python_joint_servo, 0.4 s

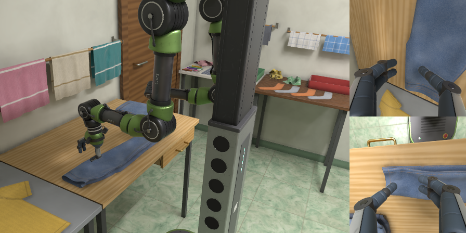R joints -9 -16 104 -42 -94 -84, 357 -256 886, 0 -3 -100, -2 100 -3, 44, tips 0 -31 145, 12 30 147, -12 30 147. L joints -5 -4 96 1 -103 1, 474 184 886, 47 -5 -88, -88 6 -47, 45, tips 0 31 145, 12 -31 146, -12 -31 147. Torso joints 781. Base. Camera -406 1088 1631, 41 -82 -41, -88 -46 5
right.servo_j([-0.154, -0.271, 1.822, -0.725, -1.646, -1.457])
right.gripper.move(0.044)
right.move_thumb(0.000, -0.031, 0.145)
right.move_index(0.012, 0.030, 0.147)
right.move_middle(-0.012, 0.030, 0.147)
left.servo_j([-0.084, -0.077, 1.671, 0.018, -1.805, 0.009])
left.gripper.move(0.045)
left.move_thumb(0.000, 0.031, 0.145)
left.move_index(0.012, -0.031, 0.146)
left.move_middle(-0.012, -0.031, 0.147)
torso.move(0.781)
base.move(0.000, 0.000, 0.000)

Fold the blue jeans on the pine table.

right.servo_j([-0.118, -0.257, 1.792, -0.735, -1.610, -1.475])
right.gripper.move(0.045)
right.move_index(0.012, 0.031, 0.147)
left.servo_j([0.000, -0.051, 1.634, 0.141, -1.796, 0.252])
left.move_thumb(0.000, 0.032, 0.146)
left.move_index(0.012, -0.031, 0.147)
left.move_middle(-0.012, -0.030, 0.147)
